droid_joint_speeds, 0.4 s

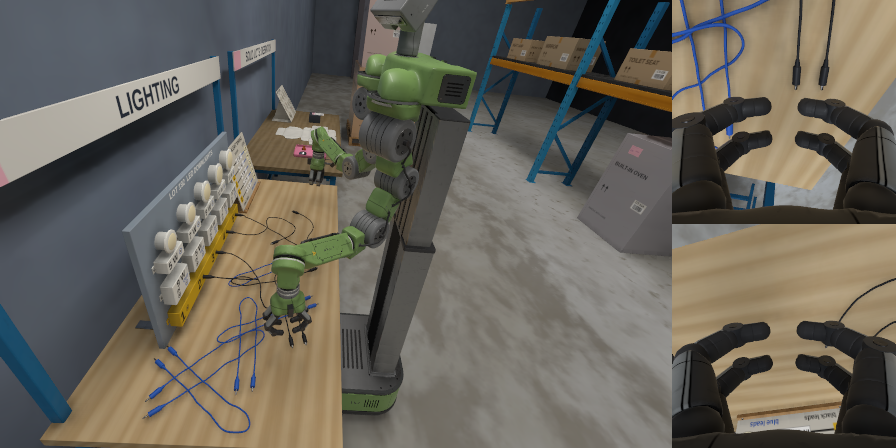R joints 57 -30 63 70 133 130 -3, 271 -484 919, 0 0 -100, 18 98 0, 22, tips 18 -19 131, 18 19 131, -18 19 131, -18 -20 131. L joints 43 -31 50 82 44 -125 17, 307 409 879, 1 0 -100, -96 -29 -1, 22, tips 18 19 131, 18 -19 130, -18 -19 131, -18 19 131. Torso joints 816. Base. Camera 239 1014 1636, -5 -84 -54, -100 0 10

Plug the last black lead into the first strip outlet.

[0.02, 0.04, -0.02, -0.04, 0.01, -0.01, -0.01, 0.82, 0.000, 0.000, 0.000, 0.000, 0.000, 0.000, 0.000, 0.000, 0.000, 0.000, 0.000, 0.000, -0.03, -0.03, 0.01, 0.03, -0.01, 0.00, 0.03, 0.82, 0.000, 0.000, 0.000, 0.000, 0.000, 0.000, 0.000, 0.000, 0.000, 0.000, 0.000, 0.000, 0.000, 0.000, -0.040, 0.006]
